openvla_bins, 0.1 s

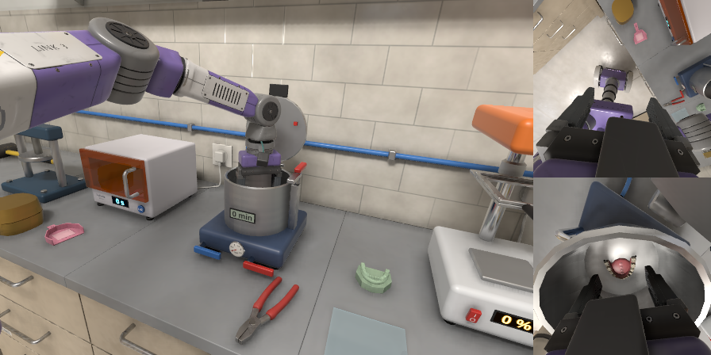R -22 53 716, -4 93 36, 96 -6 27, 78. L -518 -268 397, -5 93 36, 92 -10 37, 94. Camera 424, 5 -93 -36

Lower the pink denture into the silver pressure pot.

128 112 122 128 128 128 211 128 128 128 128 128 128 255
